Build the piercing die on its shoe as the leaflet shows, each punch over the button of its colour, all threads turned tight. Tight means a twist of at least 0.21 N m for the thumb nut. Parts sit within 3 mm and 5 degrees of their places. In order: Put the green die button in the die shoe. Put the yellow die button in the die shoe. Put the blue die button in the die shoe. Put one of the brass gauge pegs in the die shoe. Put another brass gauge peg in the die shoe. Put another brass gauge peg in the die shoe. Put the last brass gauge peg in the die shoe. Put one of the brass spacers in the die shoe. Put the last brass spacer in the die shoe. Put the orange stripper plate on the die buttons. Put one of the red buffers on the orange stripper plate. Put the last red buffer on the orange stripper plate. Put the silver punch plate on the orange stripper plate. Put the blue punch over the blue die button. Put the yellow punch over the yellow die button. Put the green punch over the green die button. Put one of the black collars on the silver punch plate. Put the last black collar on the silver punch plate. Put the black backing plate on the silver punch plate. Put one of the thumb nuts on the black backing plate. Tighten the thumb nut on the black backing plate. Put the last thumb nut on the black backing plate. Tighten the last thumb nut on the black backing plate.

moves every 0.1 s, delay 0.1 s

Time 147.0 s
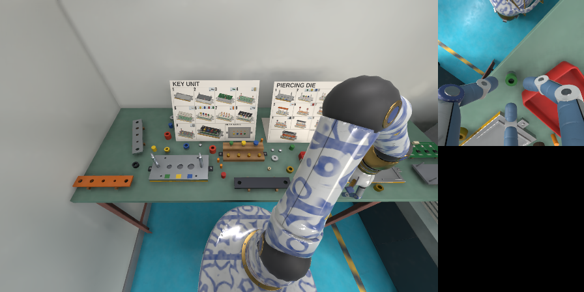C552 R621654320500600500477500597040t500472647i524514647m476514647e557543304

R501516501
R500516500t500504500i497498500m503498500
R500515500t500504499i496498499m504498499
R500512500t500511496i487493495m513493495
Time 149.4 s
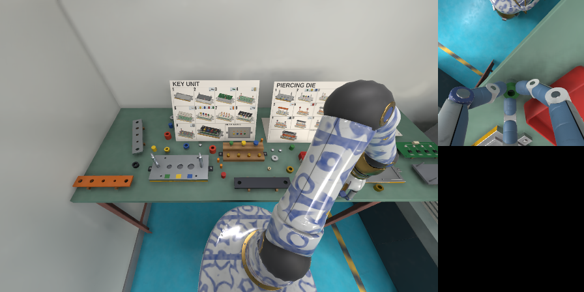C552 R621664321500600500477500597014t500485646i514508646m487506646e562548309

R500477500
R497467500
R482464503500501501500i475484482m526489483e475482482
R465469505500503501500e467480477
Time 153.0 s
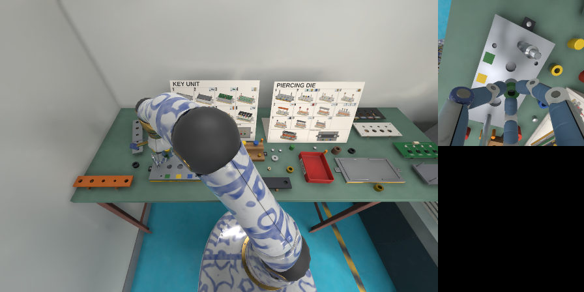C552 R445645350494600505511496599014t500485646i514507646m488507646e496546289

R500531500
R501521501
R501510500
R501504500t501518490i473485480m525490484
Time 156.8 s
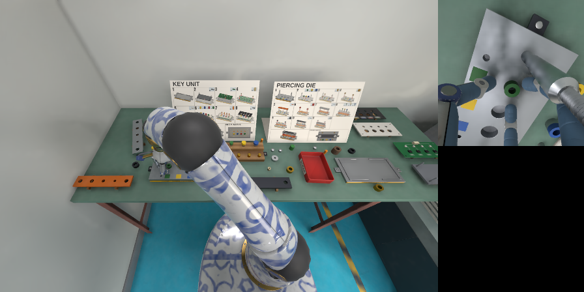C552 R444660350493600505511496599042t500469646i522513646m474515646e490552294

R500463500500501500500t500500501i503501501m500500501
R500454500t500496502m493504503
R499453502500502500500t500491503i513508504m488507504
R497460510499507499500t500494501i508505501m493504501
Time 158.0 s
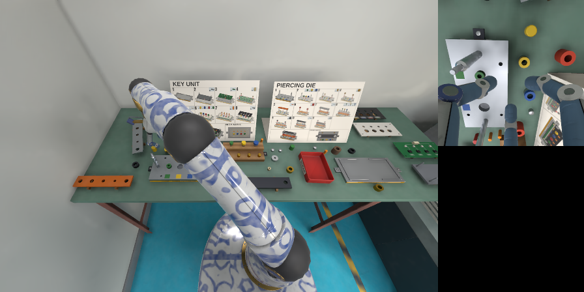C552 R438640369497600502551500586044t500470647i526515646m474515646e486561303

R495531517499517499500
R496529510500513499500
R498526505500510499500
R500520502
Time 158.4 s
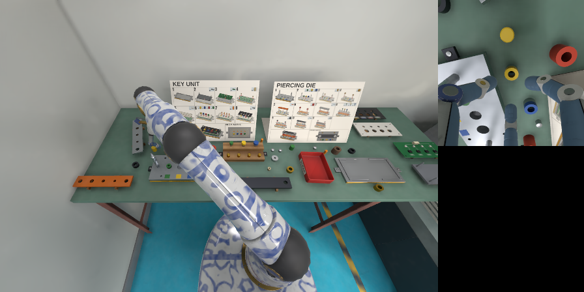C552 R436653375500600500570500572044t500470647i526515646m474515646e481573310

R501516501500502500500
R500508500
hold
R500500500
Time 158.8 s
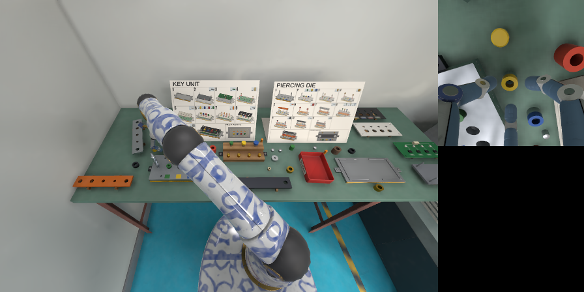C552 R435660376500600500573500568044t500470647i526515646m474515646e480577311

hold
R501501500
R501504499
R500507499t500504500i498499501m502499501
R500509499t500504499i497498499m503499499
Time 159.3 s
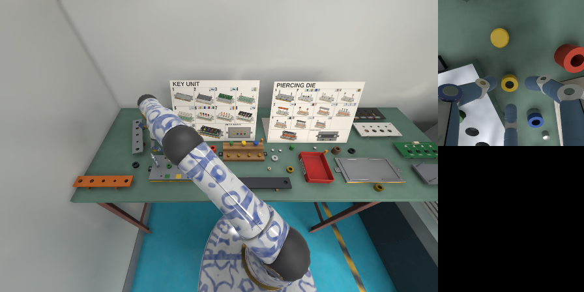C552 R436660376500600500573500568044t500470647i526515646m474515646e480577311

R500510500t500511496i488493495m512493495
R500508500t500502499i498499499m502499499
R500505500t500506498i492495497m508495497
Rt500496502i504502503m496502503
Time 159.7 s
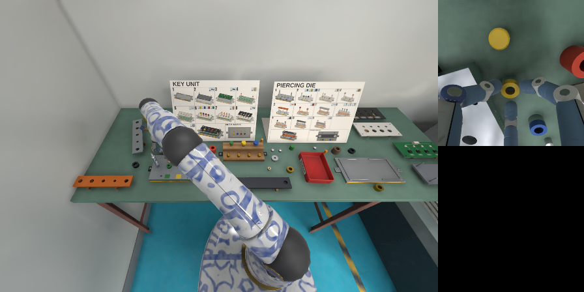C552 R435664376500600500573500568027t500478644i518511644m482511644e479578311

Rt500502500i497498500m503498500
Rt500509497i490494496m510494496
Rt500518492i479488488m521488488
Rt500518492i479488487m520488488
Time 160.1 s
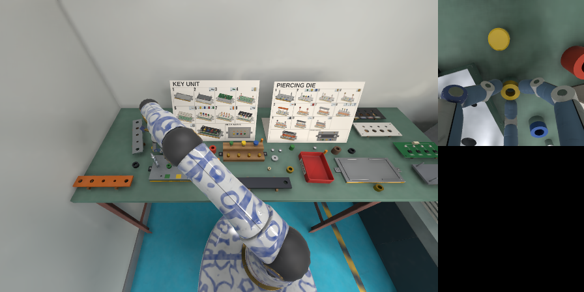C552 R435665376500600500573500568022t500480645i516509644m484509644e479578312

Rt500518492i480488488m519489488
hold
Ri482487488
Rt500517491
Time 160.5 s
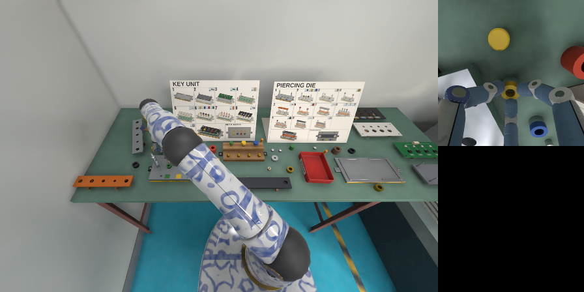C552 R435665376500600500573500568018t500482645i513510644m487508643e479578312

Ri482486488m516489491
hold
R500501500
R499498500i483485488
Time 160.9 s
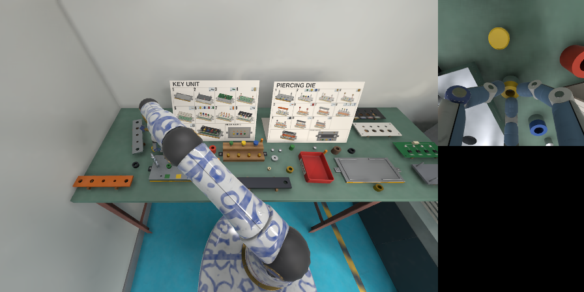C552 R435664376500600500573500568016t500482645i513510644m488508643e479578312

R499492500
R500479500
R503466498t500517491i484484488m516490489
R510461490499501501500
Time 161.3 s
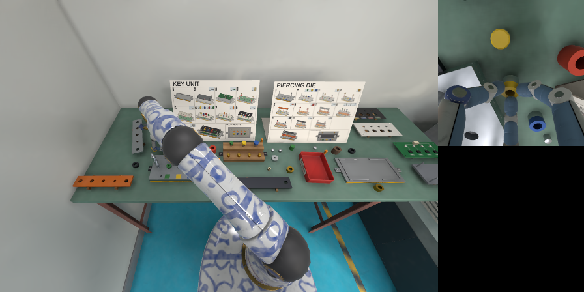C552 R435660376500600500573500568016t500482645i512510644m488507644e480577311

R517462479499502502500
R526473468498503503500i485483488e517454470
R532486461497503503500
R536498458497503502500
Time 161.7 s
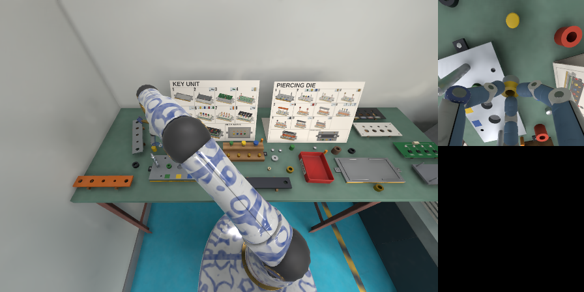C552 R442646368497600499575503566016t500482645i513510644m488507644e486561303

R534507460497502502500
R525517470497502501500i485482488
R514524482498502501500
R506525492
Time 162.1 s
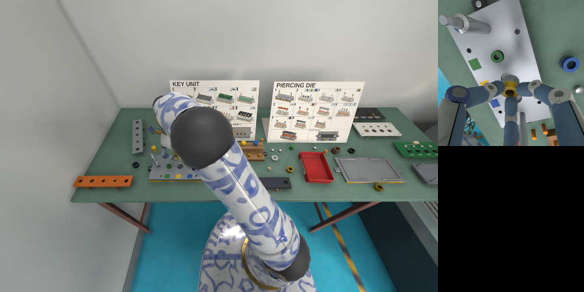C552 R454648353493600496577508564016t500482645i513509644m489507644e494548293

R503518498
R501509500
hold
hold
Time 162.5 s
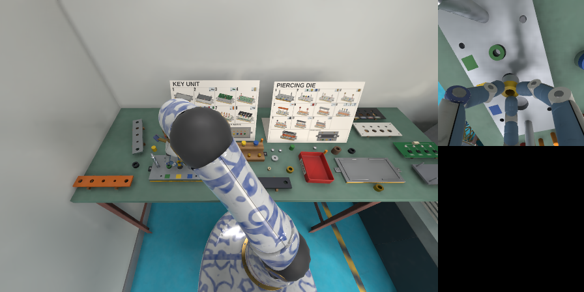C552 R456656351493600495578508563016t500482645i514509644m489507644e494549294

R500500500499500500500t500518490i485482487m514490489
R502502499497500500500
R504504499495500501500
R503503500496500501500
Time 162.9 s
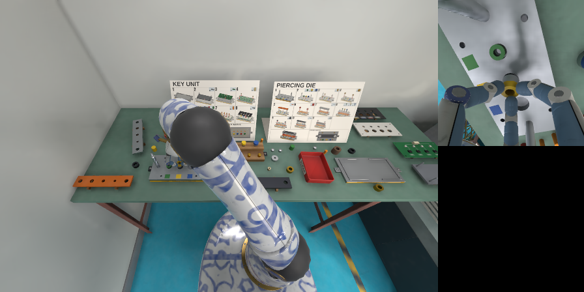C552 R457657350493599492578510562016t500481645i514508644m489507644e494550295

hold
hold
R501500500
R501502499t500519489m513490490
R501504498
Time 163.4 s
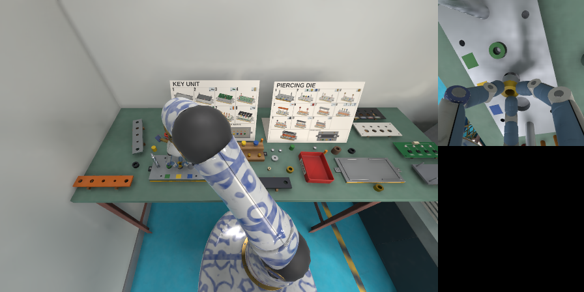C552 R457658350492599490577512562016t500481645i514508644m489507644e494551296

R501505498
R500505500
R500499499t500518491i485482487m512491491
hold
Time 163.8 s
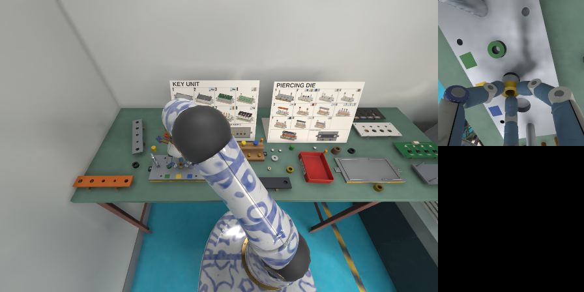C552 R457659350492599490578512562016t500482644i514508644m489507644e493551297

hold
Rt500519490i484482487
R500500500
hold
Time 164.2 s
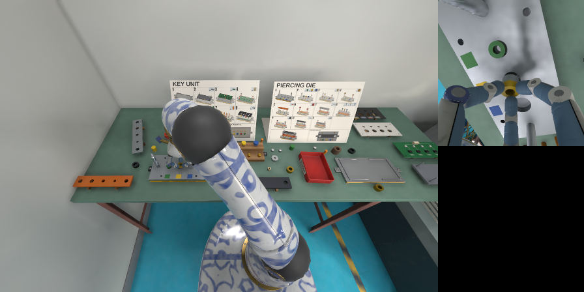C552 R458658350492599490577512562016t500482644i515507644m489507644e494551296

R500500499
hold
R500499499t501518491i486483489m509492494
Rt501519490i485483488m510491493
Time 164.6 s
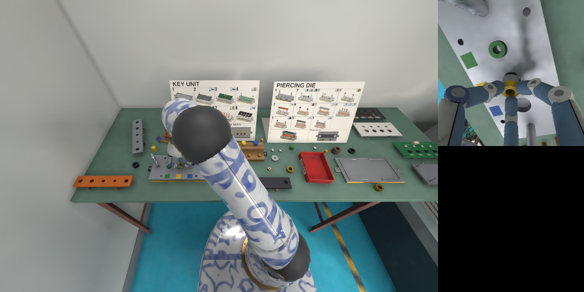C552 R458659350492599490577512562016t500482644i515507644m489507644e494551296

Rt501520489i484482487m511490492
Rt501520489
Rt501520489
R500501499
R501503498
R502504498
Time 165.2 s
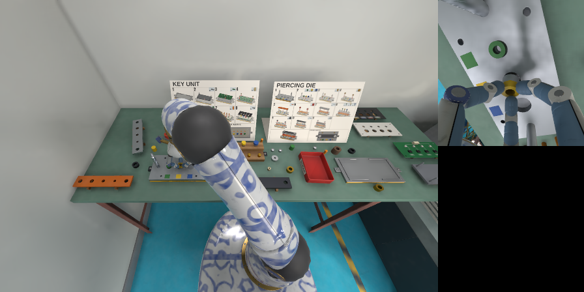C552 R458659350492599490577512562016t500482644i515508644m489507644e494551296

R501505498
R500506499
R501499499t501519490i483483487m510492493
hold
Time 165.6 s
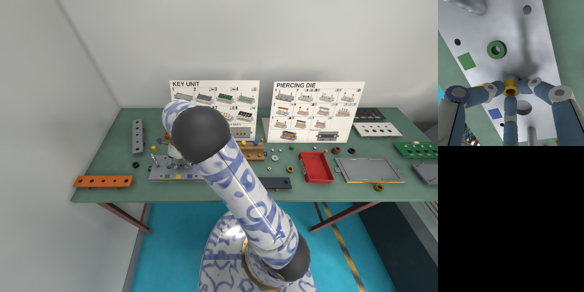C552 R458660350492599490578512562016t500482644i516507644m489505643e493551297

Rt501520489i481482486
hold
hold
Rt501519490i482483487m510493493
R501500498
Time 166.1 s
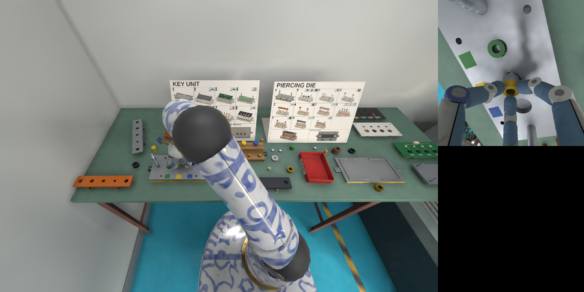C552 R458660349492599490578512562016t500482644i516507644m489505644e494551296

Rt501520489i482482486
hold
R501500498
Rt501519489i482483487m509493493
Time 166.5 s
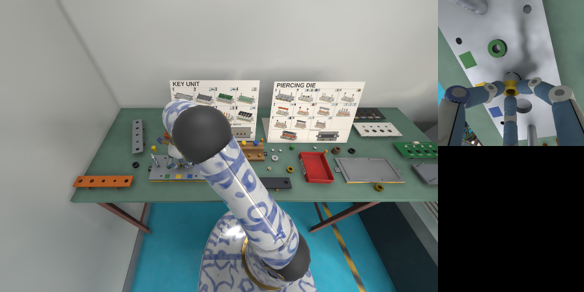C552 R458660349492599490578512562016t500482644i516507644m489506644e494550296

hold
Rt501520489
Rt501519489
R502501497t501519490
R502503496t501519490m509494494
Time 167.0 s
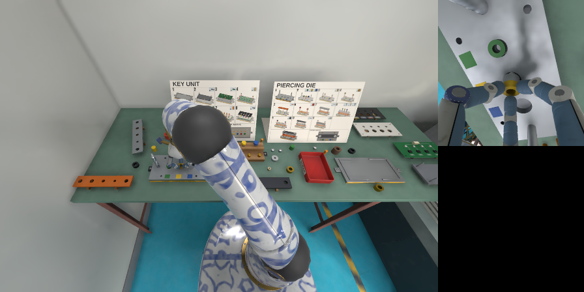C552 R458660349492599490578512562016t500482644i516508644m489506644e494550296

R502505497t501519490
R500499500500500500500t501519489
Rt501518490m508494494
Rt501519490i479481484
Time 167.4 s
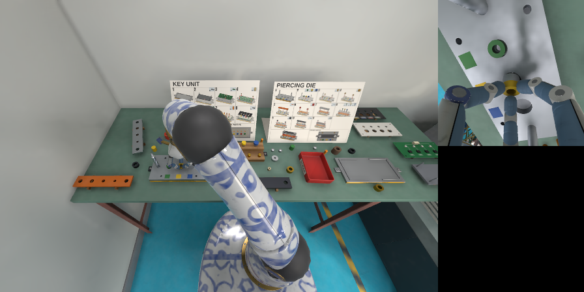C552 R458660349492599491578512562016t500483644i516508644m489506644e494550296

Rt502519490
Rt502519490i480482485
Rt502518490
Rt502518490m509494494
Rt502519490
Rt502519490
Rt502518490
Rt502518490m508495494
Rt502518490
Rt502518490
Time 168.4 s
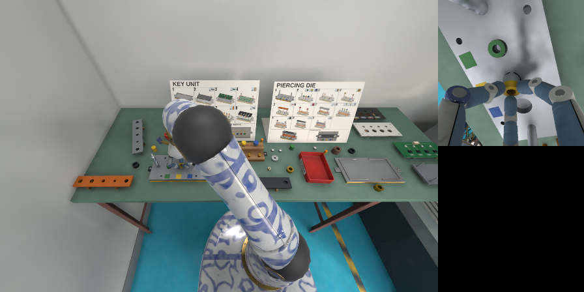C552 R458660349492599491578512562016t500483644i516508644m489506644e494550296

R500500500499500501500t502518490
R499499500497500502500t502518490
R498498500497500502500t502518490i480481484
R498498500498500502500t501512494i486484490m504498498
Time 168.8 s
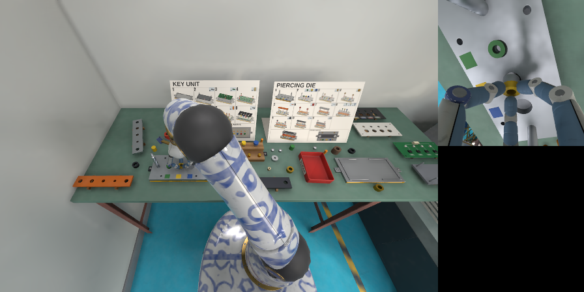C552 R458660349490599489578514561016t500483644i516508644m488506644e494551297

Rt501514493i484484488m506497496
Rt501516492i481482486m509495495
Rt501518490i479481483m511494493
R500500499t501518490
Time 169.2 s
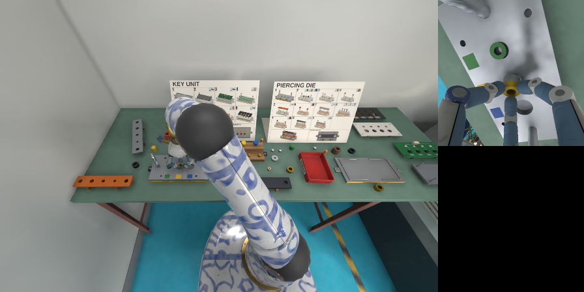C552 R457659349489599487577517561016t500483644i516508644m488507644e495551298

R500501499t501518490i479482484
R500503499t501518490i482483486
R501504499t501518490
R501506499t501517490
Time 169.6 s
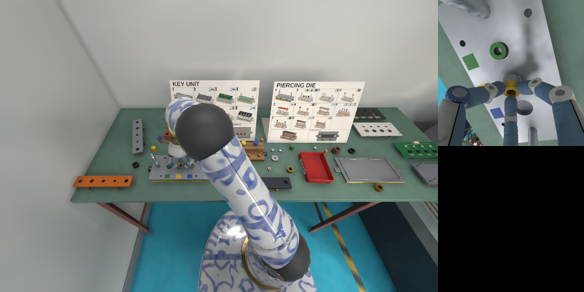C552 R457660349489599488577517561016t500483644i516508644m488507644e495551298

R501506499t502517490
R500498500t502517491
R500498499t502515493i481482486m510495494
Rt502516492i480482485
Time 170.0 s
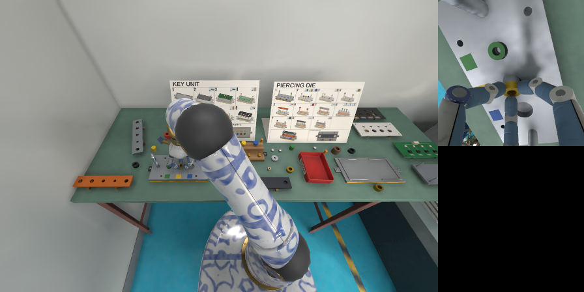C552 R457660350489599487577517561016t500484643i516509644m489507644e495551298

R501500499t502517491
Rt502517491
Rt502517491
R501499499t502517491
R501497499t502517491
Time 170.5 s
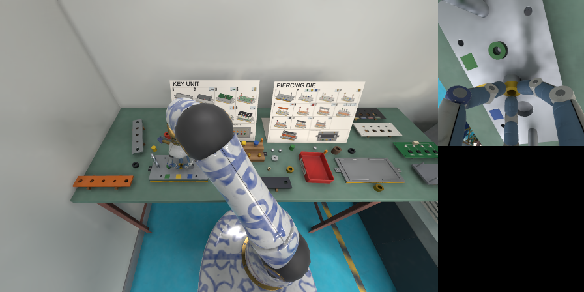C552 R457660349489599488577517561016t500484644i516509644m489507644e495551298

R501495499t502517491
Rt502517491
Rt502517491
Rt502516491
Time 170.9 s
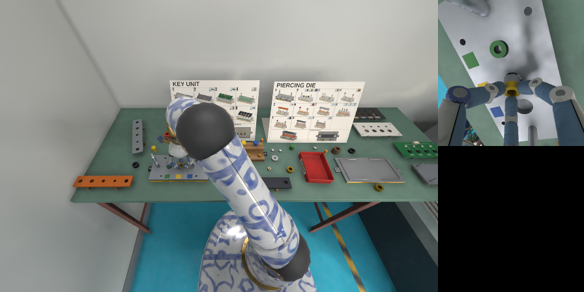C552 R458659349489599488577517561016t500484644i516508644m489507644e495550298

Rt502516491
R500499500500499498500t502516491i479482485
R499498500499500494500t502516491
R497496500498500489500t502516491i479482484
R496496500497500487500t502516491
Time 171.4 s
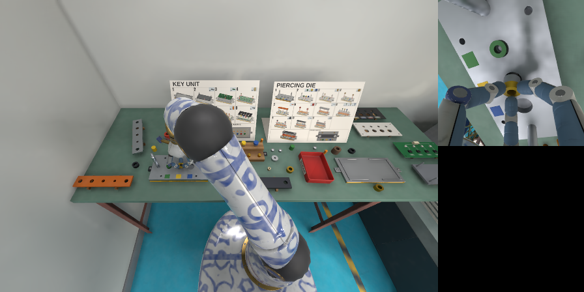C552 R458659349492599487578514561016t500484644i516508644m488507644e494551298

R496496500497500487500t502514492i482483487m509496495
R499498500498500492500t501512494i484484488m507498497
Rt501510495i485484489m504499498
Rt501510495
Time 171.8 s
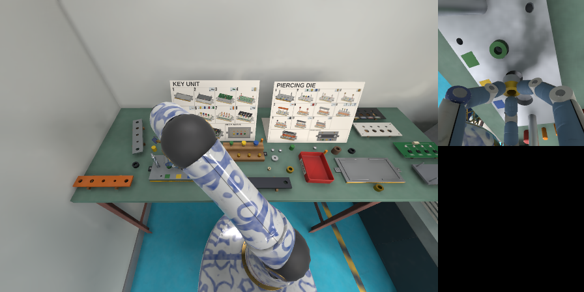C552 R457658349508598483579504561016t500483644i516508644m488507644e487557298

R500499500t501511494
R499499500500500499500t501511495
R499498501500501496500t501512495
R498498501501502493500t501512495
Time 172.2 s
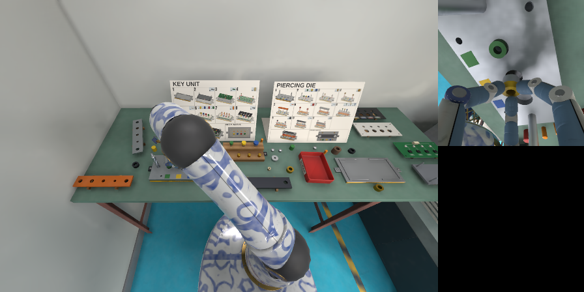C552 R457657349509598483579503561016t500482645i516508644m489507644e487557298

R497498501501502492500t501512494i486486490
R497499501500503492500t501513493
R497500501500503492500t501513493
R497500501501502492500t501514492i484485488m507497496
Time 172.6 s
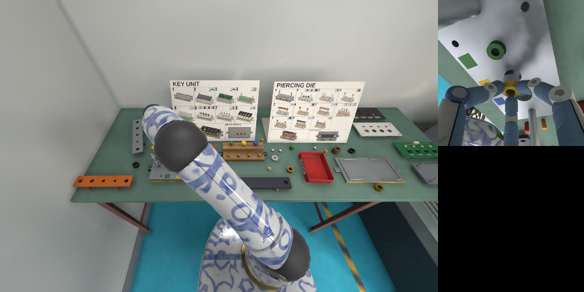C552 R456657350519597483581495558016t500482645i515507644m489507644e483561298

R498500501501501495500t501516491i481484486m509495494
Rt501518490i479483484m511494493
Rt501518490
R500499500t501518490
